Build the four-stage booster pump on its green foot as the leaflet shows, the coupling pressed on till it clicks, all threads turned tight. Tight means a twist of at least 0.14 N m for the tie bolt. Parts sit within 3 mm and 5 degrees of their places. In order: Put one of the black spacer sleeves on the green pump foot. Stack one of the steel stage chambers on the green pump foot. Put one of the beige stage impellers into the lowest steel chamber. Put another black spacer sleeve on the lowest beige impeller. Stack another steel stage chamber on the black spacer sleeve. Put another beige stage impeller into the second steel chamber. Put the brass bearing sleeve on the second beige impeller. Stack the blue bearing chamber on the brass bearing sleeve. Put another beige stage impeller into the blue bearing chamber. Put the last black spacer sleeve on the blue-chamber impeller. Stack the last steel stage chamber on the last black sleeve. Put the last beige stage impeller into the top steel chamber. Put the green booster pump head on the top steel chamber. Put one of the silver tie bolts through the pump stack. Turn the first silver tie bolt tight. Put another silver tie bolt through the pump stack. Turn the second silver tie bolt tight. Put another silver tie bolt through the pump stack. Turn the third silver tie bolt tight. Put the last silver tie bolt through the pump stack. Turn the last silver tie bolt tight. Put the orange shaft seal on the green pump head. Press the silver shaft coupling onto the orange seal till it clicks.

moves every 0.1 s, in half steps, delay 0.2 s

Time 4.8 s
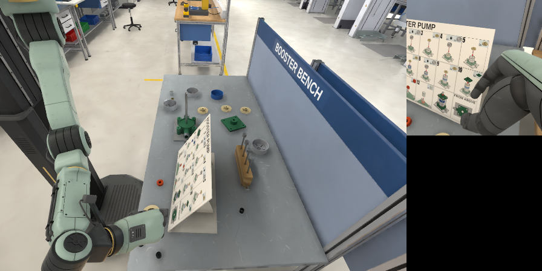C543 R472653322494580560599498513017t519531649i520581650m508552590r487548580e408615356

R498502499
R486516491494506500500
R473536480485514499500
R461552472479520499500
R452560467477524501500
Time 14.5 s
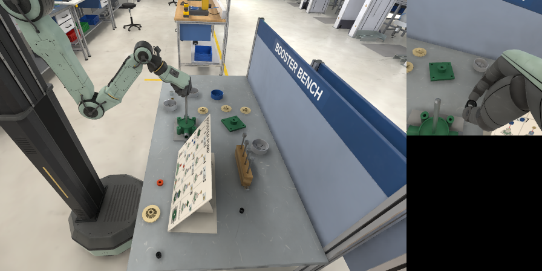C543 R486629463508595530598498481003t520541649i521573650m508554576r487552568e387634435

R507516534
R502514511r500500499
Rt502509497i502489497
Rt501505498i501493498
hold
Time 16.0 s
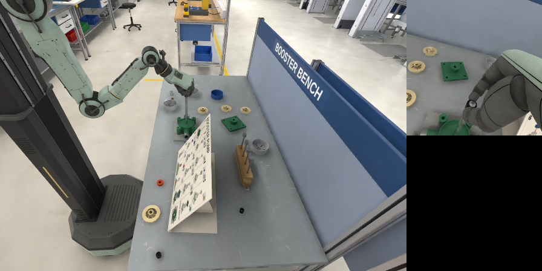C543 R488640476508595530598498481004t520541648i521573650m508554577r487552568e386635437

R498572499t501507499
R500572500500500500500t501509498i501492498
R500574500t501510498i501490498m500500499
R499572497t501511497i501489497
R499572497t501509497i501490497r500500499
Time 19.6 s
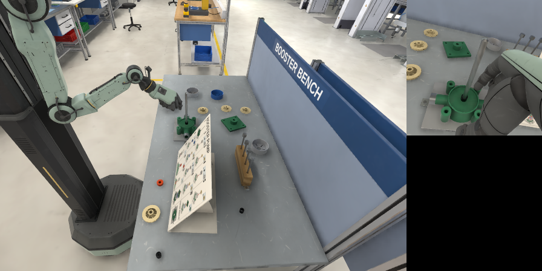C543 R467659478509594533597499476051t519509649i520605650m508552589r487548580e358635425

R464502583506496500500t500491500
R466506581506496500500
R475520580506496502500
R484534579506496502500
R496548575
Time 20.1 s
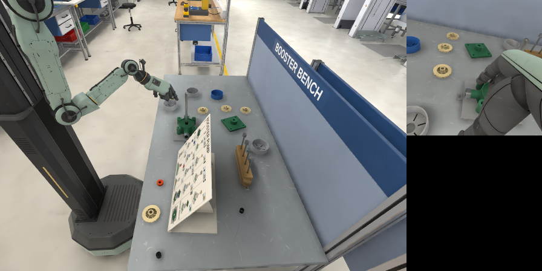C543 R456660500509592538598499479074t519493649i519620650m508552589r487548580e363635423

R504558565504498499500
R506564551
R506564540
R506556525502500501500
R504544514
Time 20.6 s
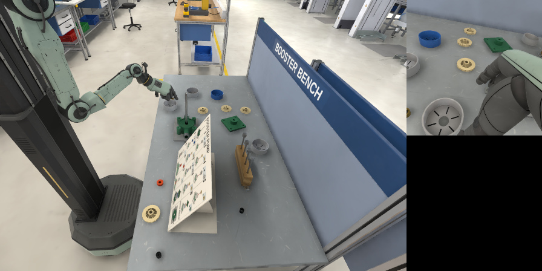C543 R455673519508591541598500481075t519492649i519619650m508552589r487548580e369636429

R501524504
R500508500
hold
hold
R504512520
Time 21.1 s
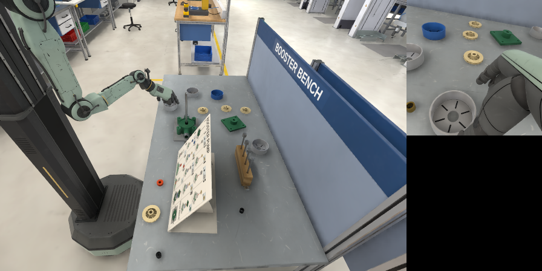C543 R455683524508591541598500481075t519492649i519619650m508552589r487548580e371636432

R506526538
R506532538
R503532528
R500532513
R499528502t500502500
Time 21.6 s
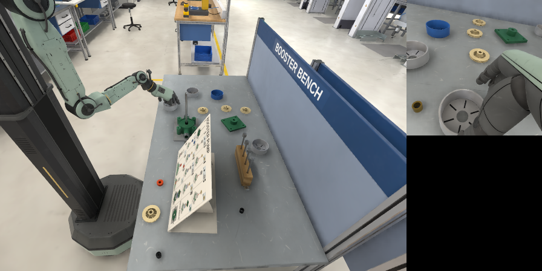C543 R456688529508591541598500481075t519492649i519619650m508552589r487548580e374636436

R501520498t500505500i500497500
R500510500
Rt500505500i500497500
Rt500505500i500497500
Rt500505500i500496500
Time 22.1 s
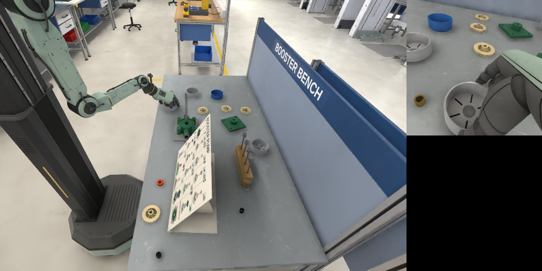C543 R456694531508591541598500481069t519497649i520616650m508552589r487548580e375636438

Rt500505500
Rt500504500i500497500
Rt500499500i500497500
Rt500499500
Rt500504500
Rt501516500i501488501m500500497r500500497
R500500500t501525499i501478500m500500496r500500496
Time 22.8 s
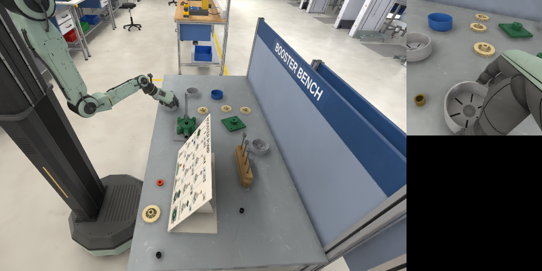C543 R456694531508591541598500481060t519503649i520610650m508552589r487548580e375636438

R500496500t501526499i501474500
R503472499t501527498i501472499m500500496r500500496
R504444493m500500496
R512422477r500500497
R520412460i503473499m500500496r500501497
R527408450
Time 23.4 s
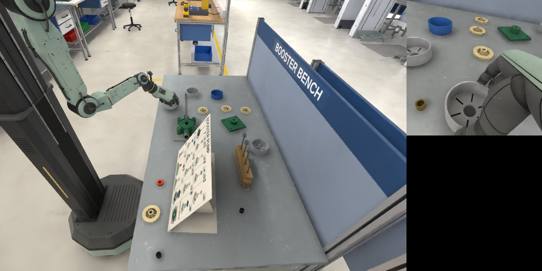C543 R456690531508591541598500481056t519506649i519609650m508552584r487549575e374636437

R531410445m500500496r500501497
R532414443
R532416441m500501497r500501497
R532414441
R532412443
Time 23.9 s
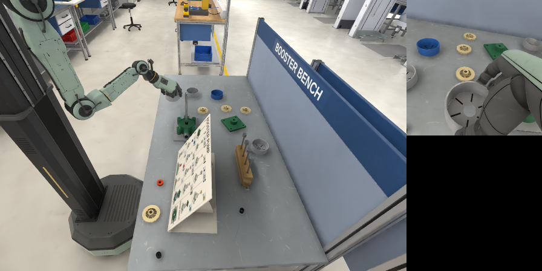C543 R464665517507591542598501481056t519506649i520609650m508552578r487550570e373636434

R532414443t503527498m500501499r500501499
R532414443
R532414443
R534414442
R536420438
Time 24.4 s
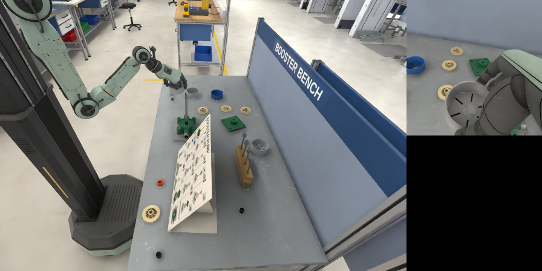C543 R473641502507591542598501481057t519506649i520609650m508554576r487551567e378635437

R538432432
R540464425
R541496423
R530514443
R517520470
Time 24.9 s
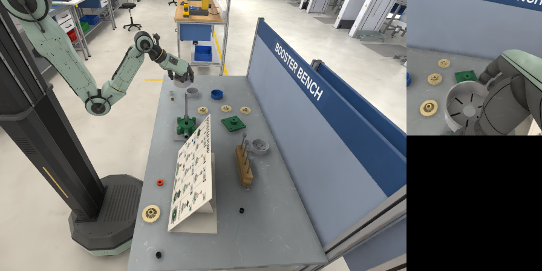C543 R483623484508591542598501481057t519506649i520609650m508554576r487551567e391633440

R506514489
hold
hold
hold
R498506499
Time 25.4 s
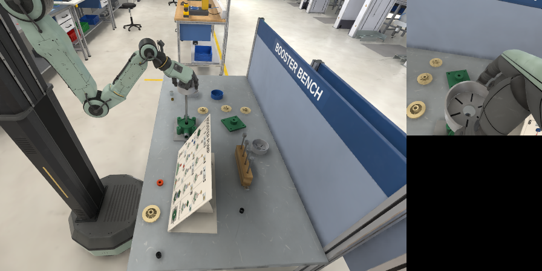C543 R488627476507591541598501481057t519506649i520609650m508554576r487551567e391634437

R498512499
R497518501
R498522499501500498500
R498528499
R498532499
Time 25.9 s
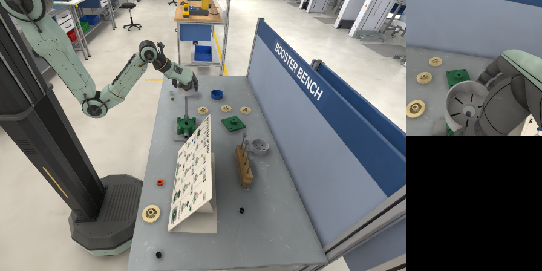C543 R488630476508591541598500481057t519506649i520609650m508554576r487551567e389634437

R498546499
R500562500
R500570500
R498570499
R499570497
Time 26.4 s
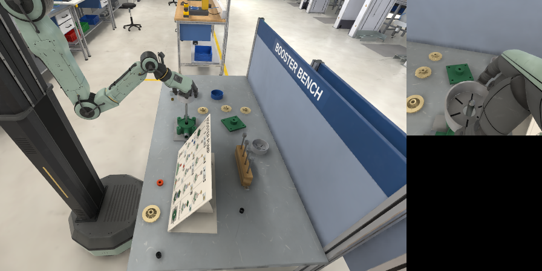C543 R488642476508591541598500481057t519506649i520609650m508554576r487551567e381635434

R499570497
R500570500
R500570500
R498570499
R499568497
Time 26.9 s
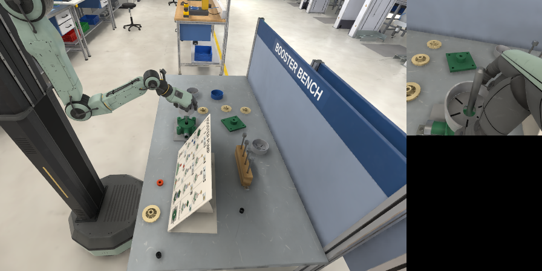C543 R488662476508591542598500481057t519506649i520609650m508554576r487551567e373636432

R499558497
R500546500
R500530500
R500518500
hold
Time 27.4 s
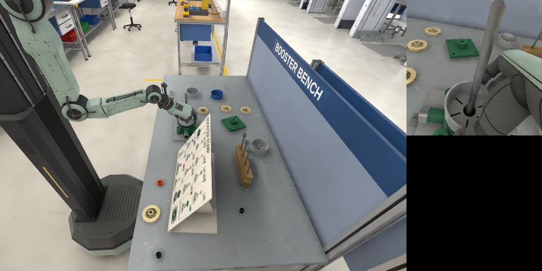C543 R488679476508591542598500481057t519506649i520609650m508554576r487551567e370636431

hold
R500502500t500523499i501478500
Rt501519500i501483501m500500501
Rt500507502i500494502m500499504r500500502
Rt500496502i500506501m500499507r500498506
Rt500487500i500512499m500497510r500497508
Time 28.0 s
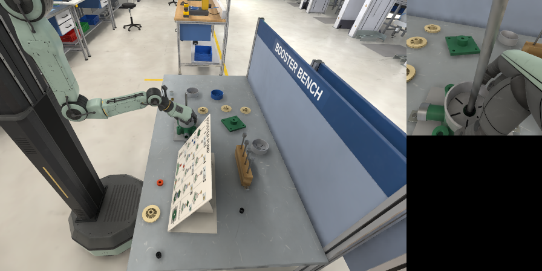C543 R488682476508591542598500481057t520506649i519609650m508554576r487551567e369636431

Rt501488499m500499509r500497508
R500500500t500486497i500510497m500500507r500499507
hold
hold
hold
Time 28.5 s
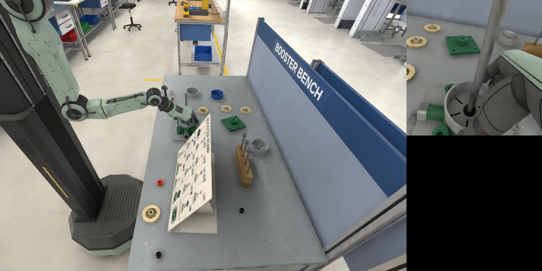C543 R488682476508591541598500481078t520490648i519622649m508552589r487548578e369636431

hold
R499482497
R498464489t500507502i500498501
R491454459t500510502i500494501
R484454427t500513501i500491500
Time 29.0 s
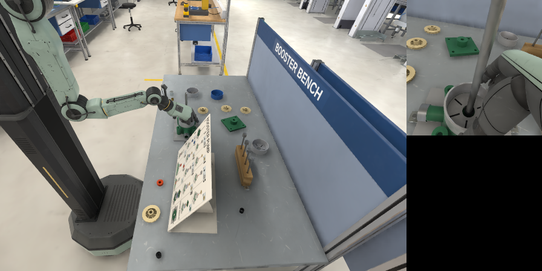C543 R487679475508591541598500481081t519487647i519622649m508552589r487548580e369636431

R481454411t500512500i500490500
R479454406497500501500t500509500i500490500
R478456408t500509500i500490500
R478460408t500508498i500489495
R479468404496500501500t500510492i500489490
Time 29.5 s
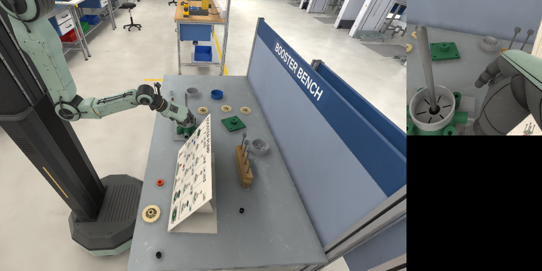C543 R483666454508591541598500481057t520504649i519608650m508552589r487548580e364636431

R478478402t501510486i502490485
R477494399t502510482i503491485
R475506399496500501500t502508487i502491490
R477516399t501508493i501495496
R477522399t500505498i500497499
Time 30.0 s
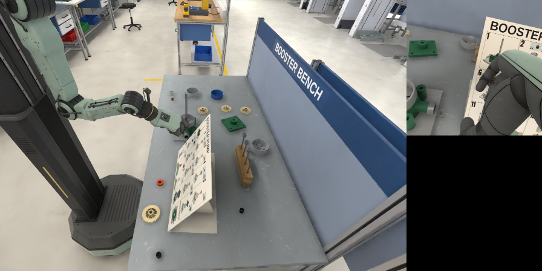C543 R477661427509592539598499481031t522521633i522589633m508552589r487548580e364636434

R477524399496500501500t500502499i500497500
R477524399
R476524401t500501500
R479522400496500501500t500501500
R479522400t501505499i501495498m500500498r500500498
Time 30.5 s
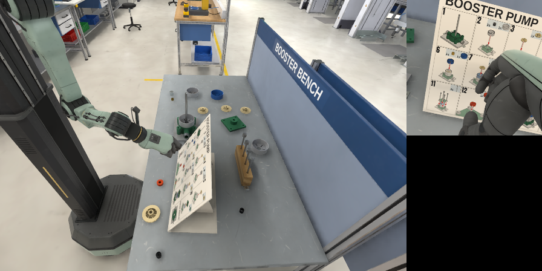C543 R471666399509592537598498481023t522526629i523584631m508552589r487548580e370636433

R476522401496502501500t500502500i500499500m500500501r500500501
R476524401t500503499i500497499m500500499r500500499
R478522402496500501500t500500501i500502501m500500501r500500501
R478522402495500503500
R476522401
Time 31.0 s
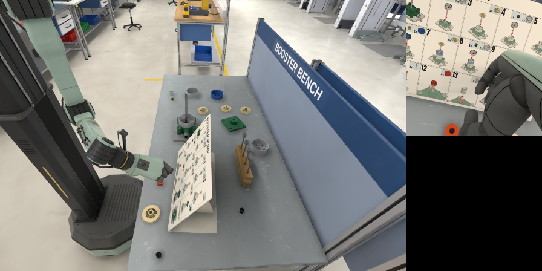C543 R466673372510593535598497480017t522530628i523581630m508552589r487548579e378635423

R476522401496502501500
R478524404
R479532413496500501500
R483542427
R491548459
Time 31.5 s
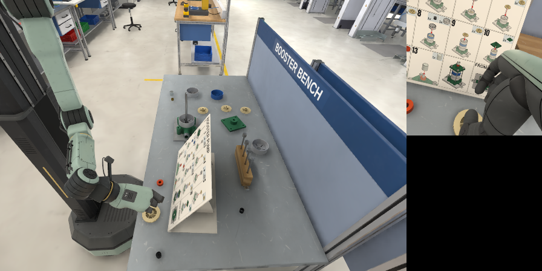C543 R460679345510594533598497480019t522530629i523582630m508552589r487548580e384632406

R497546491
R501528504
R501510504
hold
hold
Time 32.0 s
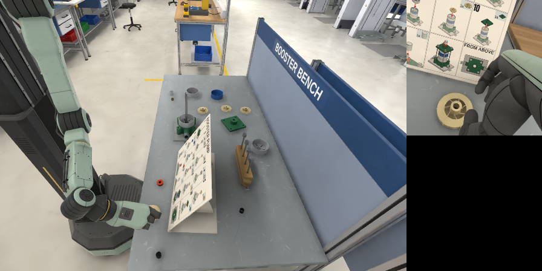C543 R458690337509594532598497480019t522530629i523583630m508552589r487548580e386629398

R507522517
R512542534
R511548535
R509544524498500499500t500502500i500498500
R504530512t500505500i500495500
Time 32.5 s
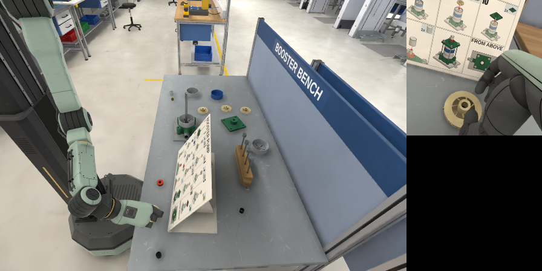C543 R460696342509594532598497480019t522530629i523583630m508552589r487548580e386630400

R501514503
Ri501495500
Rt500502500i501495500
Ri501495500
Rt499502500i500495500
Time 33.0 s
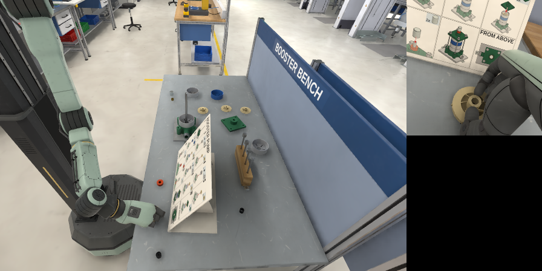C543 R461701344509595531598497480012t523534629i523578631m508552589r487548580e386630402

Rt500503500i500501500
Rt500500499i500498499
Rt501504497i501495497m500500497r500500498
Rt501507496i502490495m500500496r500500496
R502496501t501509497i502491496
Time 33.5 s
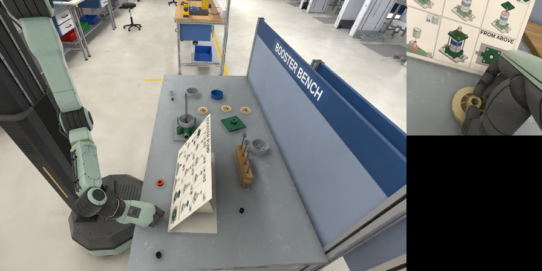C543 R461701344509595531598497480008t522536629i524574631m508552589r487548580e386630402

R501474503t501509497i501491496m500500496r500500496
R502450511m500500496r500500497
R508440539t501510496i501490496m500500496r500500497
R516440566m500500496r500501497
R518446584
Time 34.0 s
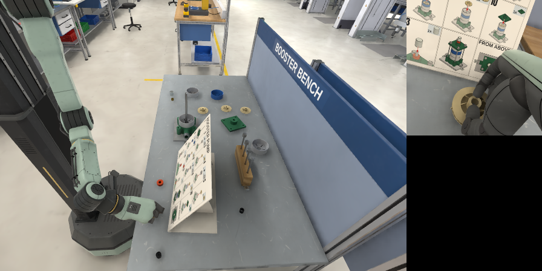C543 R461694346510595531598497480006t522537628i524572630m508553583r487548574e385631404

R520452591m500500496r500501497
R521456594
R522458592m500501497r500501497
R522458592
R520456591
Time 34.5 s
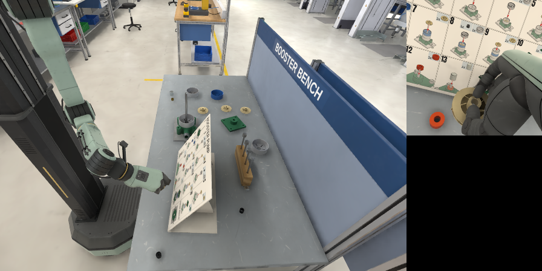C543 R466680369509595530598497480006t522537628i524572631m508553577r487550570e379635420

R520456591r500502499
R521456589
R522456590
R522456590
R520456591
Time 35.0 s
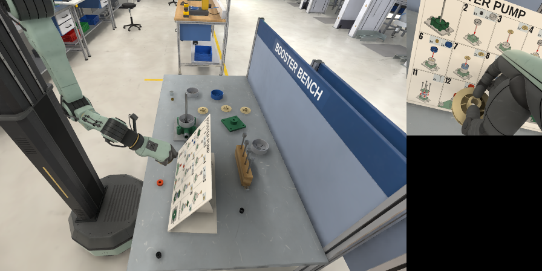C543 R471668395509595530598497480006t522537628i524572631m508554576r487552567e371636431

R520456591
R520456591
R522456592
R522456590
R522456590
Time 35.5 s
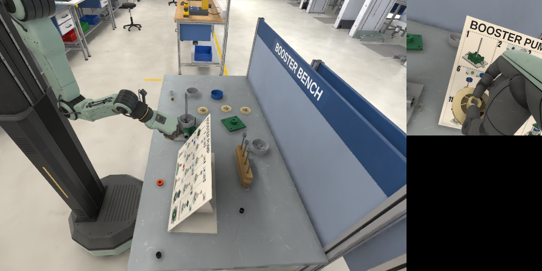C543 R476656420509595530598497480006t522537628i524572631m508554576r487552567e366636434

R522456590
R520456591
R520454591
R521454589
R522456590
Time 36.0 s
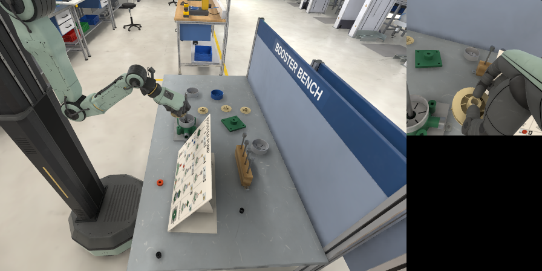C543 R482643445510595530598497480006t522537628i524572631m508554576r487552567e371636432

R522458590
R521464589
R519476582
R514496559
R506512534
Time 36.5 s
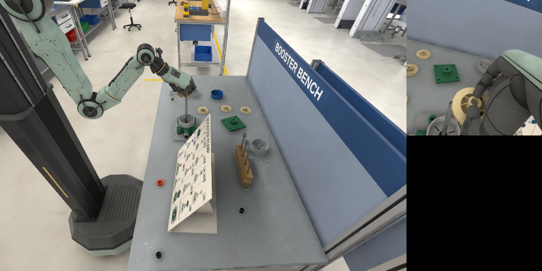C543 R487632470510595531598496480006t522537628i524572631m508554576r487552567e385635435

R502514511
hold
hold
hold
R500506500504500501500
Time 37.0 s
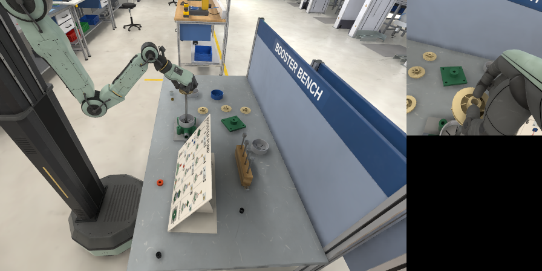C543 R488634477510595531598497480006t522537628i524572631m508554576r487552567e388634438

R503514499508500503500
R503524499
R501528498
R498528499
R500536500
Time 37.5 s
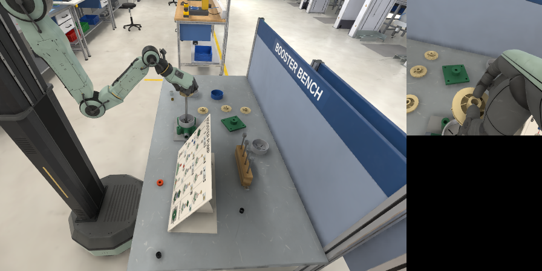C543 R489638477508594534598498480006t522537628i524572630m508554576r487552567e386635437

R502548501
R502558501
R502566501t501509497
R502572501
R502574501
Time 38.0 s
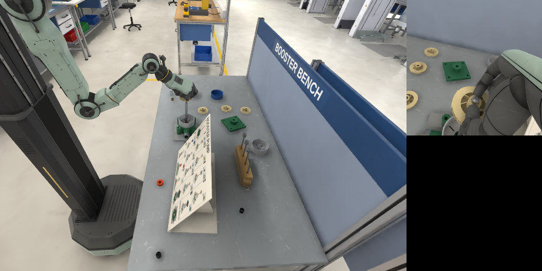C543 R488646476509593535598498480007t523537628i524572630m508554576r487552567e382635435

R502576501
R502576501
R502576501
R502576501
R502576501
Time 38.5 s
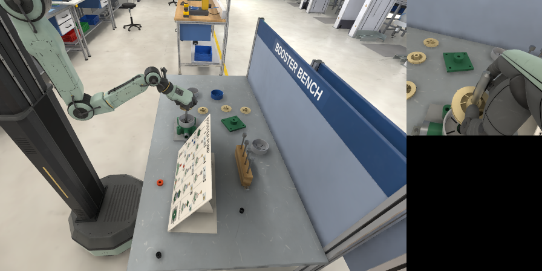C543 R488661476509593535598498480007t524537628i524572630m508554576r487552567e376636433

R502576501
R502576501
R502568501
R502556501t499507498i501493497
Rt500503499i501497499
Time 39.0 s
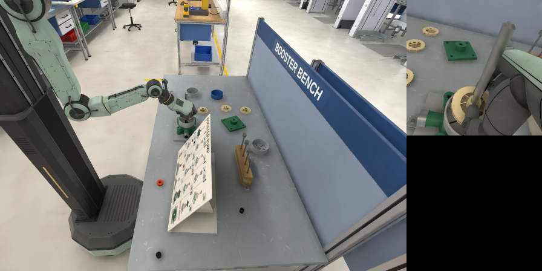C543 R488676476509593535598498480007t524537628i524572630m508554576r487552567e372636432

R502516501t500499500i500501500
hold
R502506501t500498500
R500490500497500503500i500502501
R498470499495500503500t500496501i499504501
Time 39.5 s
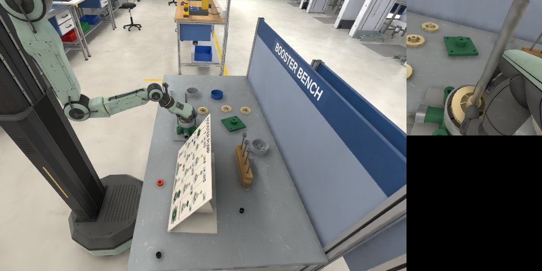C543 R488680476509593534598498480008t524536627i524572629m508554576r487552567e372636432

R498454499495498503500t500495500i499505500
R496454499495498503500t499497501i499506500m500499505r500498505
R496472499t499500501m500500507r500499506
R498492499m500500507r500499506
R500500500499500502500t499501500m500500507r500499506
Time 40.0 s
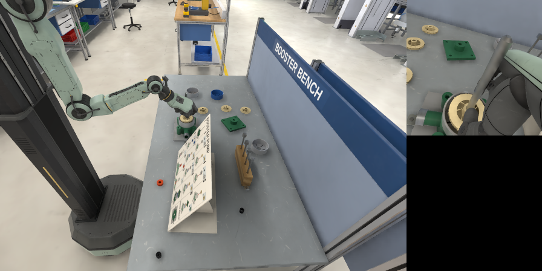C543 R488671476507595531598499481016t524531628i523579630m508553579r487551570e374636433

Rm500499506r500498505
Rm500499505r500498505
hold
Rt500497505i499505507
Rt500486516i497518517
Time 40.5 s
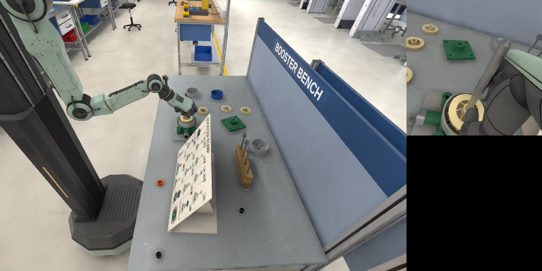C543 R488671476506595530598500481015t522532628i523580630m508552589r487549579e374636433

Rt501473520i496534518
Rt500462514i498534511
Rt499468504i500525501
Rt497482498i501511498
Rt497493498
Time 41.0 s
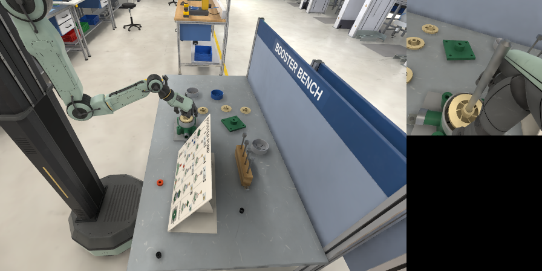C543 R488671476506595530598500481058t523506649i519614650m508552589r487548579e374636433

hold
Rt499501500i499500500
R500504500t500509501i500497500
R500510500t500512501i500493500
R500510500t500513501i500491500
Rt500512500i500490500
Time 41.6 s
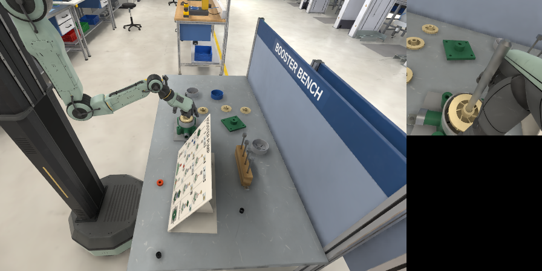C543 R488671476506595530598500481077t520490648i519620650m508552589r487548579e374636433

Rt500511500i500490500
Rt500511500i500489500
Rt500511500i500489500
Rt500511500i500489500
Rt500510500i500489500
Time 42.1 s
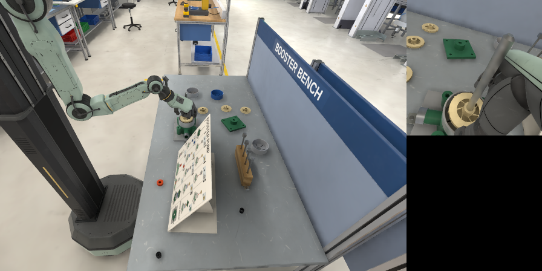C543 R488672476506595530598500481050t520509649i520604650m508552589r487548579e374636433

Rt500509500i500489500
Rt500509500i500494500
Rt500507500i500495500
Rt500502500i500496500
Rt500498500i500499500
